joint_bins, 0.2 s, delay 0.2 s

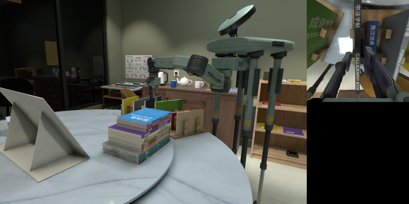R joints -29 110 82 111 69 90 -116, 616 -220 124, 0 0 -100, 54 -84 0, 29. Torso joints 599. Base. Camera 1203 956 379, -44 -88 -21, -90 45 1

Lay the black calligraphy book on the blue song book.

128 128 128 128 128 128 128 0 128 128 128 128
